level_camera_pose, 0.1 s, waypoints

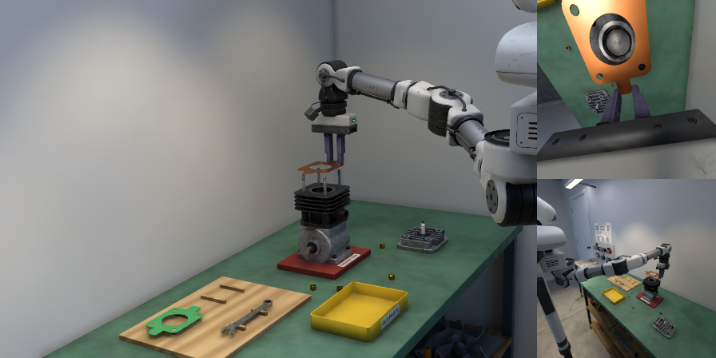R 152 418 1819, 0 100 1, -83 0 56, 20. Base. Camera 680, -1 25 97, 100 6 0
R538604705500600501417500556020 B500500500

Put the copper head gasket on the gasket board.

R532600700500600500417500556010
